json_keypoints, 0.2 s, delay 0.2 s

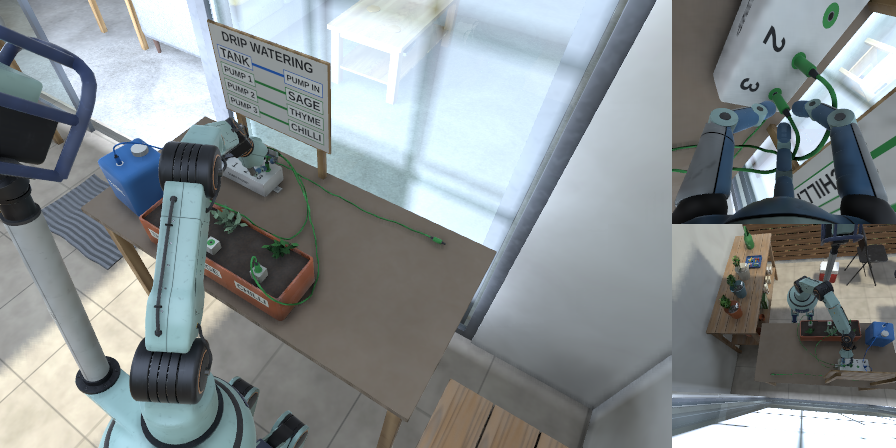R 617 335 884, 55 7 -83, 82 11 56, 23, tips 0 -20 146, 17 10 146, -17 10 147. Base. Camera -136 -432 1855, 53 35 -77, 55 -83 0
{"arm": {"points": [550.8, 326.5, 983.5, 599.3, 333.0, 871.8, 634.8, 337.6, 895.7], "thumb": [0.0, -19.5, 146.2], "index": [16.8, 9.6, 146.2], "middle": [-17.0, 10.0, 147.0]}, "base": [0.0, 0.0, 0.000]}

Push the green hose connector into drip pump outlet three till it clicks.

{"arm": {"points": [550.8, 326.5, 983.4, 608.8, 334.2, 878.2, 625.3, 336.3, 889.3], "index": [5.6, 3.4, 146.3], "middle": [-7.1, 4.5, 146.2]}, "base": [0.0, -0.1, 0.000]}
